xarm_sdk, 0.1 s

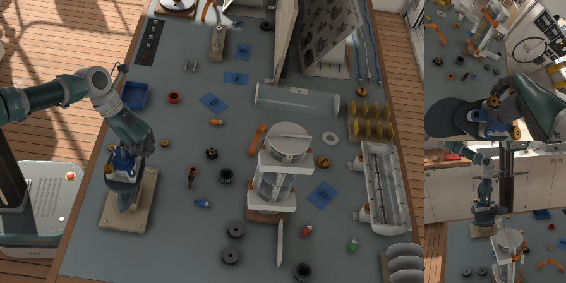R 501 -335 235, 0 -2 -100, 89 -46 0, 25, tips 15 27 124, 24 67 125, 7 67 125, -10 40 66, -22 39 60. Camera 596 -1042 1163, 9 62 -78, 100 -3 9
arm.set_servo_cartesian([501.3, -334.7, 235.2, 179.7, 0.9, 62.8])
arm.set_gripper_position(226)
arm.move_thumb(14.7, 26.8, 124.5)
arm.move_index(24.0, 67.3, 125.5)
arm.move_middle(6.5, 67.3, 125.4)
arm.move_ring(-9.9, 40.2, 66.0)
arm.move_little(-21.7, 39.2, 60.1)

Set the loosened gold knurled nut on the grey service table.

arm.set_servo_cartesian([500.9, -334.7, 235.4, 179.7, 0.9, 62.8])
arm.set_gripper_position(50)
arm.move_thumb(14.7, 31.8, 124.4)
arm.move_index(24.0, 62.3, 125.5)
arm.move_middle(6.6, 62.3, 125.4)
arm.move_ring(-10.6, 40.4, 66.3)
arm.move_little(-21.4, 38.4, 59.5)
